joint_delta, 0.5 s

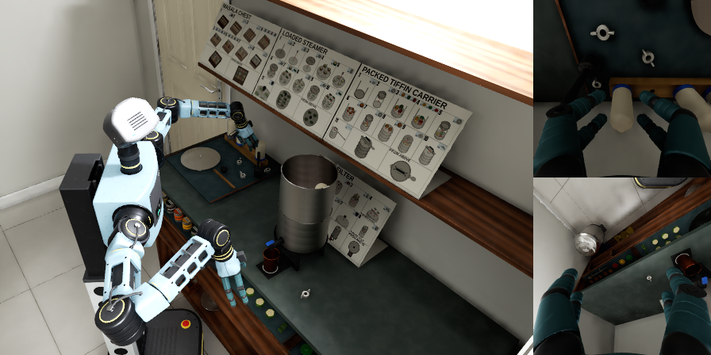R joints 58 90 -40 136 -89 91 136, 382 -309 282, 29 0 -96, 0 100 -1, 112, tips 18 -67 131, 19 66 131, -19 66 131, -19 -66 131. L joints 85 88 -93 81 -99 64 119, 468 615 157, 29 19 -94, -55 84 0, 43, tips 19 30 131, 19 -30 131, -19 -29 131, -19 29 131. Torso joints 762. Base. Camera 355 -1104 1317, 9 78 -62, 100 -8 5

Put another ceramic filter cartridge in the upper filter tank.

R500498500499499501500500i500501500m500500500 L485427497381529478451512t500506500i500494500m500493500r500506500 B500500500
